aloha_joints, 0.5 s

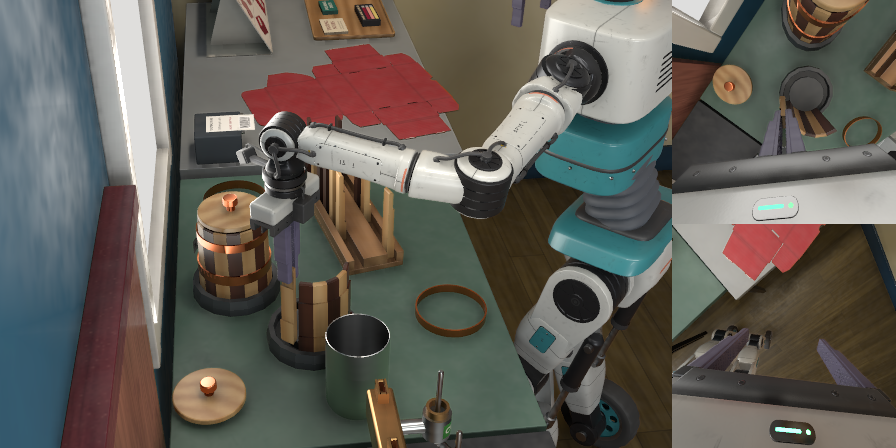R joints -17 130 24 114 -54 77 -145, 381 -318 321, 0 0 -100, 0 -100 0, 128. L joints 113 102 -105 81 84 -97 -14, 284 673 198, 0 1 -100, 10 -99 -1, 7. Torso joints 379. Base. Camera -516 1555 1130, 51 -64 -57, -78 -62 0
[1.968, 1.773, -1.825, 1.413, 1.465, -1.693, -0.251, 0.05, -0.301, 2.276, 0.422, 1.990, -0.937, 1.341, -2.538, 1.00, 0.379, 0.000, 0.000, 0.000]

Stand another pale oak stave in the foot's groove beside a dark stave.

[1.941, 1.796, -1.865, 1.464, 1.483, -1.627, -0.208, 0.00, -0.301, 2.276, 0.422, 1.990, -0.937, 1.341, -2.538, 1.00, 0.379, 0.000, 0.000, 0.000]
